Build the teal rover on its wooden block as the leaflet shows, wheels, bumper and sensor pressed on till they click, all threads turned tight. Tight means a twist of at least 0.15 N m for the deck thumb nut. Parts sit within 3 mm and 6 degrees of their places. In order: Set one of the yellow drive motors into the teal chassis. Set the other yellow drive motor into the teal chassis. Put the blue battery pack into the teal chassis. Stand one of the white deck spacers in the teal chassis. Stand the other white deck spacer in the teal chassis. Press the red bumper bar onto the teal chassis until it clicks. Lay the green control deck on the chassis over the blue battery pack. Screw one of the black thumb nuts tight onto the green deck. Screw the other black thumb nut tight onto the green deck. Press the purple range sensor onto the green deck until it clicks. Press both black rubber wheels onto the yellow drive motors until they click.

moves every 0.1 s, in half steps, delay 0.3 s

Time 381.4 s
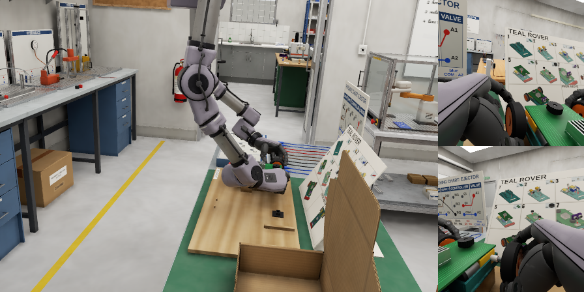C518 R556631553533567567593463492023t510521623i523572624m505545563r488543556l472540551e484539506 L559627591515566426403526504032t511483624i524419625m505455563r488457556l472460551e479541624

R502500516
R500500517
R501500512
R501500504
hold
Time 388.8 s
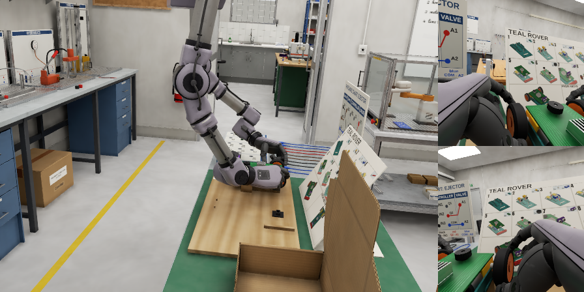C518 R555627553546561564588460475032t514515624i524580625m505545563r488543556l472541551e481539508 L560627592514566426404526505033t514486624i523420626m505456573r489460565l473462558e479541624

Lm500500497r500500497l500500498
R501500502 Lt506457484i496550479m500500497r500499497l500500498
hold
R501500504 Lm500500497r500499498l500499498
R502500509 L502500496
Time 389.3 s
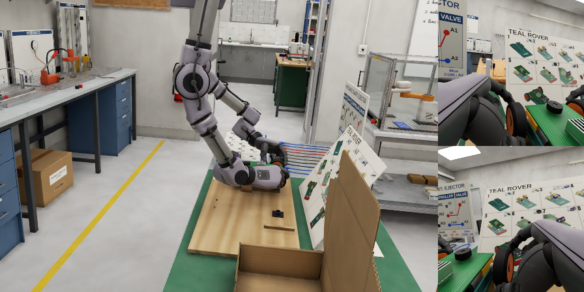C518 R555627553546561564588460475032t514515624i524580625m505545563r488543556l472541551e481539509 L559627591514566426404526505031t514483624i524418625m505456567r488459559l473462554e479541624

R502500513 L502502493m500500497r500499498l500499498
R504502515t511545484 L500502490
R505502516 L499502486
R506502521 L500504483t508457484m500499499r500499499l500499499
R507502522 L500504480
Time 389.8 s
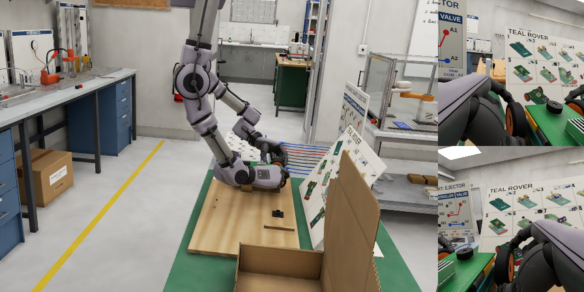C518 R555628554546562564588460475032t512516624i524581625m505545563r488543556l472541551e481539509 L559627591514566427404526505031t513483624i524418625m505456563r488458556l473461552e479541624

R507502522t507544484i496450481 L500504477t507457484i496549482
R508500521
R508500521 L499504478
hold
hold
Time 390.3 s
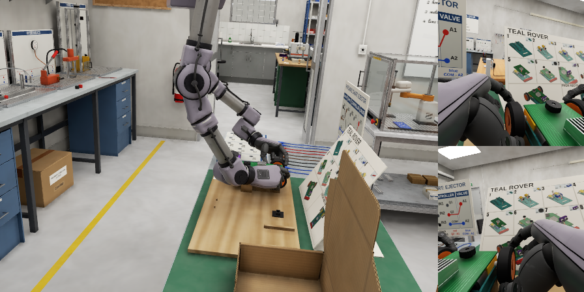C518 R555628555546562564588461475029t508520623i524584624m505545563r488543556l472541551e481539510 L560628590515567427403526504030t512481624i524417624m505455562r488457555l472460551e479541623

hold
R504500509 L499502486
R502500503 L500502493
R503498500 L500502497
R500498497 L501500502
R499498496 L501500504
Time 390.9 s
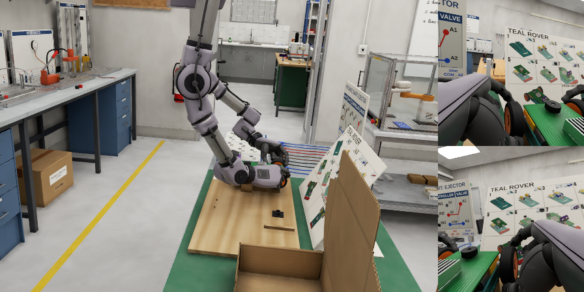C518 R555628555546562564588461474029t507521623i524584625m505545563r488543556l472541551e481539510 L560627590515566427403526504030t512481624i524417624m505455562r488457555l472460551e479541623

R498500494 L502500506
hold
Rt509541485
R500498497 Lt505457484l500499500
hold
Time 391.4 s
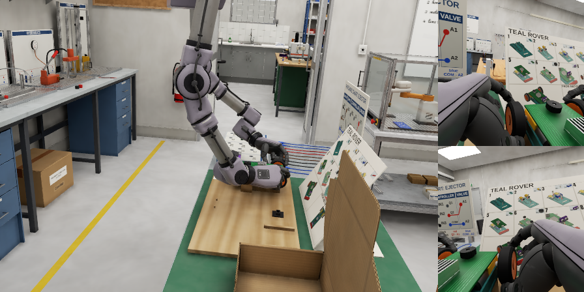C518 R555628555546561564588460475029t509520623i524584625m505545563r488543556l472541551e481539510 L560628591514566426404526504030t513482624i524417624m505455562r488457555l472460551e480541624

hold
R498500497 L499498506
R495500496 L496498505
R489500496 L492500506
R488498497 L489500508
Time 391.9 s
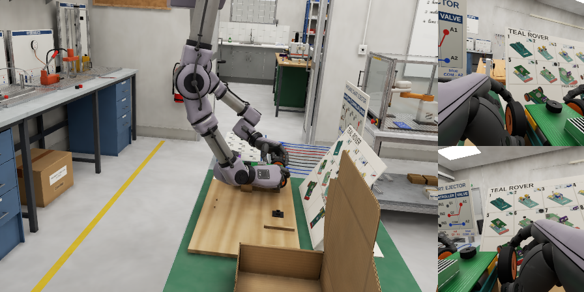C518 R555628555546561564588460475029t508520623i524584625m505545563r488543556l472541551e481539510 L560627591514566426404526504030t513482624i524417624m505455562r488457555l472459551e480541624

R488498497 L489500508
R489500496 L493500508
hold
hold
hold
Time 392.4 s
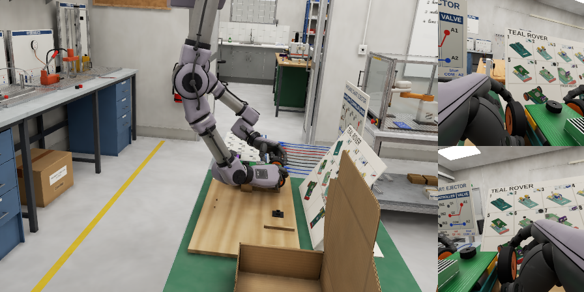C518 R553628555546561564588460475029t508520623i524584625m505545563r488543556l472541551e480539510 L558627591514566426404526504030t513481624i524417624m505455562r488457555l472459551e478541624

R499500498 L500500503
R500500503t506532490i497459489 L498500501t504467490i497539490
R500500503t502511498i499486499 L498500501t501488498i499514499
Rt501500500i500501500 Lt501500500i500499500
Rt501500500 Lt501500500
Rt501500500i500501500 Lt500500499
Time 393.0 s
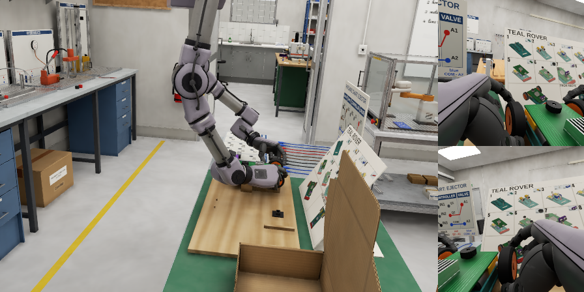C518 R553628555546561564588460475030t507520623i524583625m505545563r488543556l472541551e480539510 L558627591515566426404526504031t512482624i524417625m505455562r488457555l472459551e477541624

Ri500501500 Lt499500500i500501500
Rt501498500i500502500 Lt499502500i500498500
Rt503493500i501506500m500499503r500499503l500499502 Lt501507500i501494500m500501503r500501503l500501502
Rt506485501i501508501m500499507r500498506l501498505 Lt502513500i501491500m500501506r500503506l501502505
Rm500498507r500497507l501498506 L502500499i501494501m500500507r500502507l501503505
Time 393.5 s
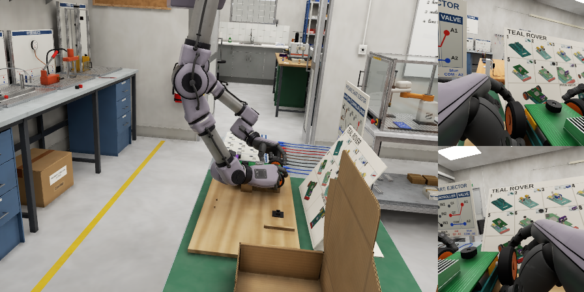C518 R553628555546561564588460475034t508517623i524587625m505545563r488543556l472541551e480539510 L557627591514566426404526505035t512485624i524414625m505455562r488457555l472459551e477541624

Rt503493501i500501501m500500506r500499506l500498505 Lt501506501i500498501m500500506r500501506l500502505
Rt502499500i500498500m500500504r500500504l500499503 Li500502501m500500506r500500504l500501504
Ri500497500m500501503l500500502 Li500503500r500501503l500500503
Rm500500502 Lt501499500i500503500
Ri500498500r500500501l500500501 Li500503500r500500501
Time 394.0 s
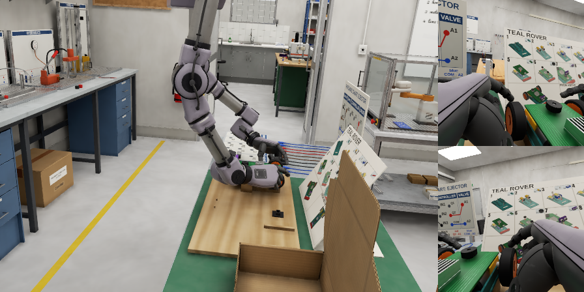C518 R553628555546561564588460475051t514503624i525594626m505543572r489540565l473538558e480539510 L558627591514566426404526505051t514497624i525406626m505456572r489459564l473463558e478541624

Ri500497500 Li500503500
Li500502500
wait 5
R499500498
hold
hold
hold
R496488488 L500488513
R492474473 L499474526
